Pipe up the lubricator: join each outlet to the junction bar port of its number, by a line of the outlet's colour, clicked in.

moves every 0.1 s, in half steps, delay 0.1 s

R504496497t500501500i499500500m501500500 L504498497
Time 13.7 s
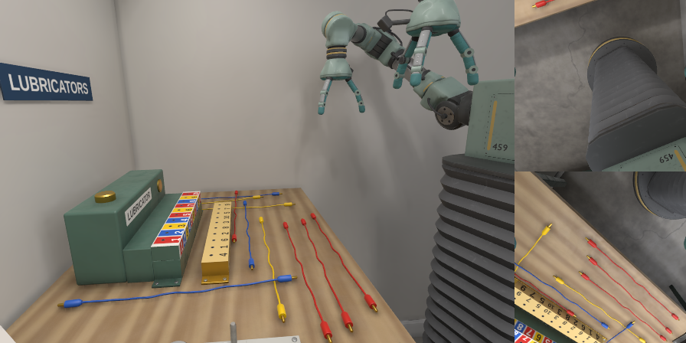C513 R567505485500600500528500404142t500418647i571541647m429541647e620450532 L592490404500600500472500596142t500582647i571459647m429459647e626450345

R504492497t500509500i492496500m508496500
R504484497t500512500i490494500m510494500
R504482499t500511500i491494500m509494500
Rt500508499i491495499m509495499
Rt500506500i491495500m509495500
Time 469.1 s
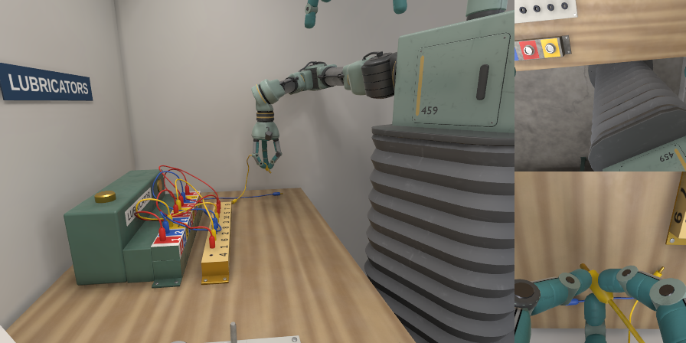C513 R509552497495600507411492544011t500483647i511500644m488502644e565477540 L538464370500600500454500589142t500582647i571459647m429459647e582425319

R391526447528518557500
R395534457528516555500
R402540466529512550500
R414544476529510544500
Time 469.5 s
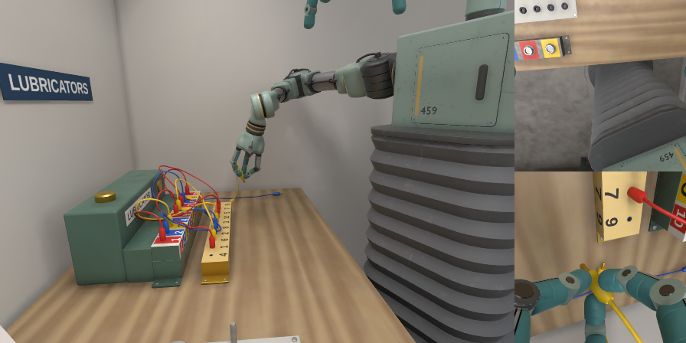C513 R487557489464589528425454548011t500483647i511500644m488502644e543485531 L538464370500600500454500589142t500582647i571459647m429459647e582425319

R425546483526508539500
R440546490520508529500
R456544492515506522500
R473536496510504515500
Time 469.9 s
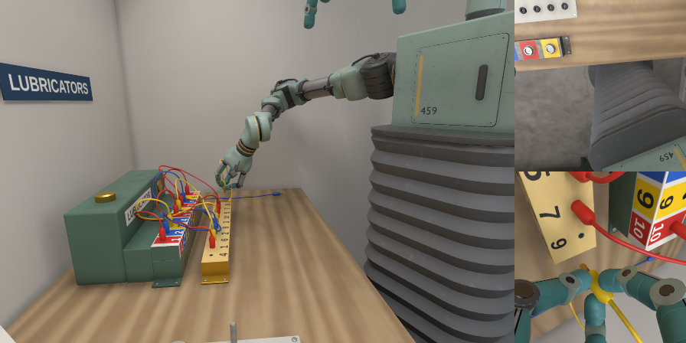C513 R476564488451577540437436544011t500483647i511500644m488502644e534493524 L538464370500600500454500589142t500582647i571459647m429459647e582425319

R485528496
R496516499503500506500
hold
hold
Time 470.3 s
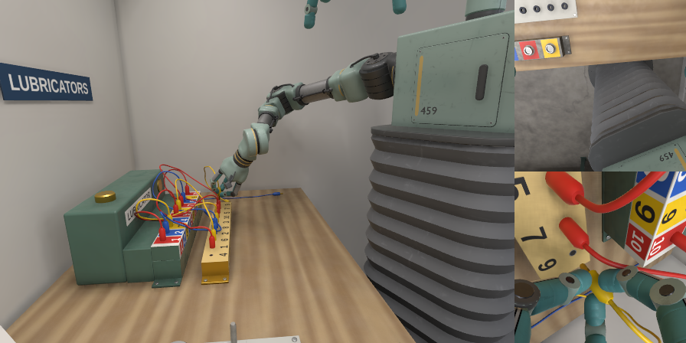C513 R472569487447573544441431542011t500483647i511500644m488502644e530497520 L538464370500600500454500589142t500582647i571459647m429459647e582425319

hold
hold
hold
R502496502
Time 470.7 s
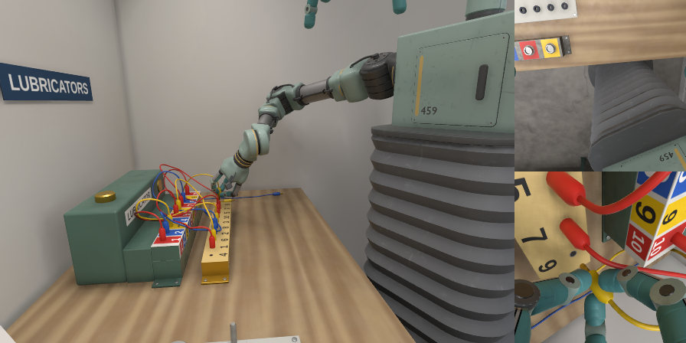C513 R472569487447573543441431542011t500483647i511501644m488502644e530497520 L538464370500600500454500589142t500582647i571459647m429459647e582425319

R502498502
hold
hold
hold
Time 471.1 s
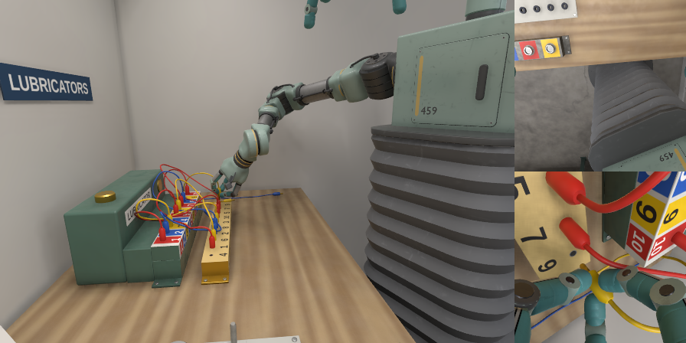C513 R472570488447573543441431542011t500483647i511501644m488502644e531497520 L538464370500600500454500589142t500582647i571459647m429459647e582425319

hold
hold
hold
R503508495502500502500
R505518491504500501500e486510486
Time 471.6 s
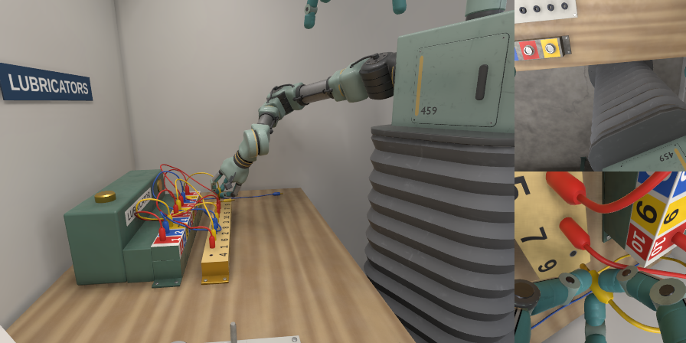C513 R472570488447573544441431542011t500483647i511501644m488502644e531497520 L538464370500600500454500589142t500582647i571459647m429459647e582425319

R505522493e486512484
R502518500e490506489
R501512504
R503508506
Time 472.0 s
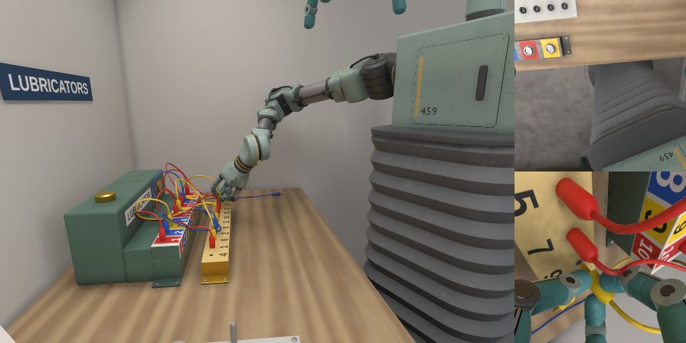C513 R472573487446571545441430541011t500483647i511501644m488502644e529499518 L538464370500600500454500589142t500582647i571459647m429459647e582425319

R503506504
R504504501
hold
R504500497
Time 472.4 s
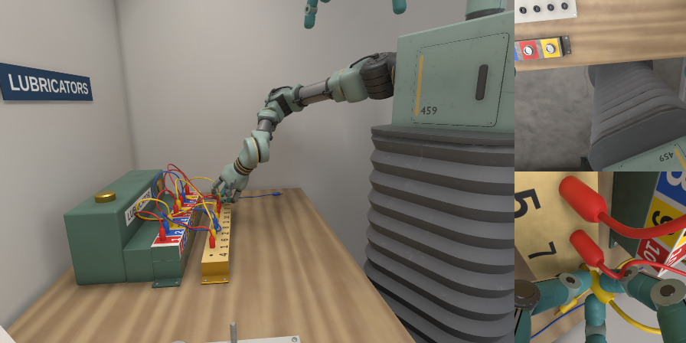C513 R472575488446572545441430541011t500483647i511501644m488502644e529499518 L538464370500600500454500589142t500582647i571459647m429459647e582425319

hold
hold
R502500500497500496500
R502504500495500493500
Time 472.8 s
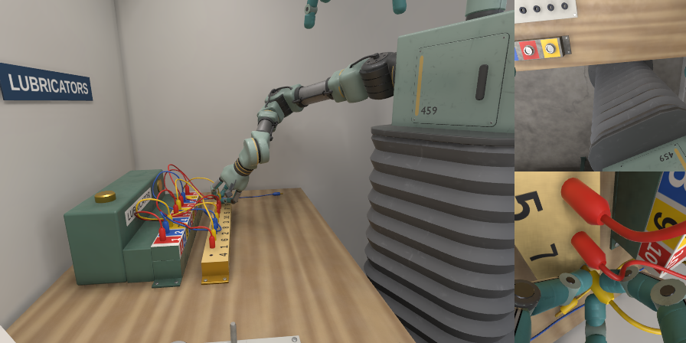C513 R472575488446572545441430541011t500483646i511502644m488502644e529499518 L538464370500600500454500589142t500582647i571459647m429459647e582425319

R502506500495500493500
R504508499
R504510499t500498501
Rt500497501
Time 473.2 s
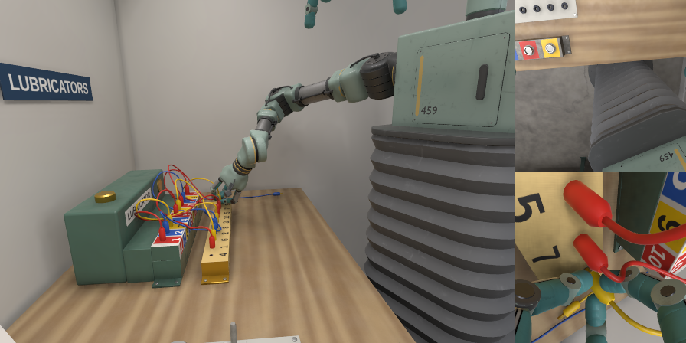C513 R472576488449574543439433543011t500484646i511502644m488503644e529499518 L538464370500600500454500589142t500582647i571459647m429459647e582425319

R504506499t500497501
Rt500498500
Rt500500499
Rt500501500
hold
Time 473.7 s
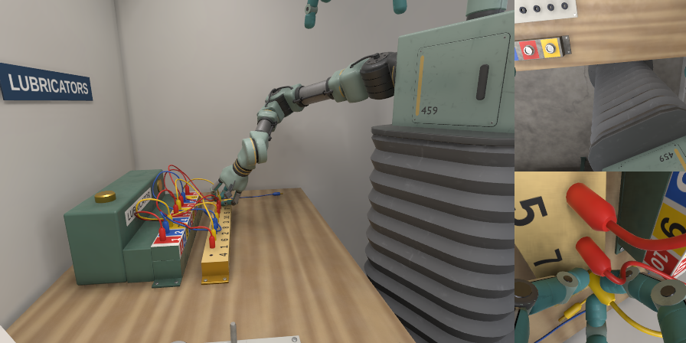C513 R472577488449574543439433543013t500481647i511502644m488503644e529499518 L538464370500600500454500589142t500582647i571459647m429459647e582425319

R504502499498500498500t500499500i502506501m496507503
R504500499495500495500i508510503m493509504
R502494502492500489500i509510503m493509504
R499490504485500480500t500498500i508507502
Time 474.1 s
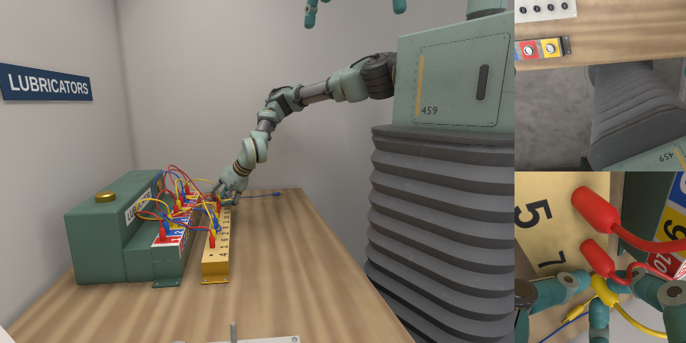C513 R472577488450576542438435544020t500482646i515509646m483509647e529499518 L538464370500600500454500589142t500582647i571459647m429459647e582425319

R497488505478500473500t500498500i506504501m500501500
R496486503471502464500t500499500m502498499
R497484505468502458500i502500501
R495482505463502453500i500499500
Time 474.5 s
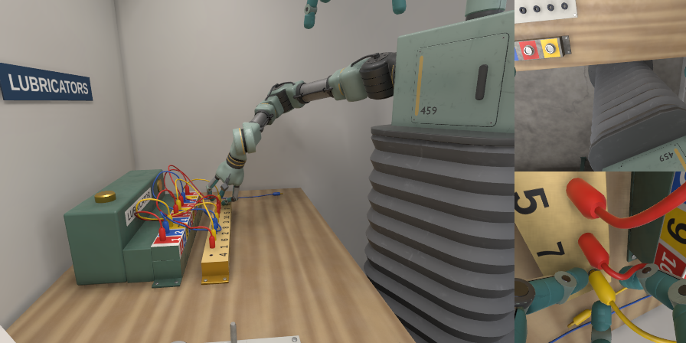C513 R472576488464588531429452552029t500480646i521514647m482511647e531495521 L538464370500600500454500589142t500582647i571459647m429459647e582425319

R493480507463502451500i499498500
R491476507461502451500i498498500
R493476505463500455500i497498500
R496480503473500469500i497498499
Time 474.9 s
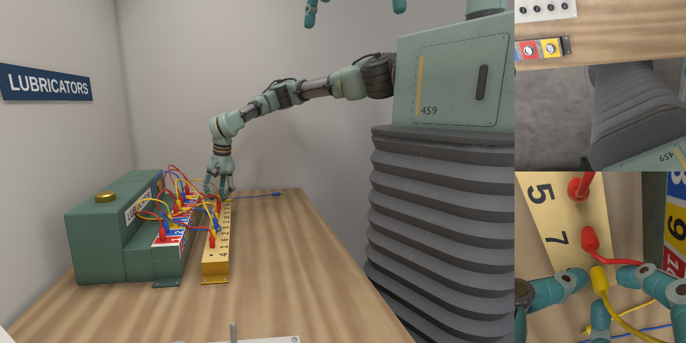C513 R471574489490599510421486560027t500480646i520512647m483511647e532492522 L538464370500600500454500589142t500582647i571459647m429459647e582425319

R500488500486500484500
hold
hold
hold
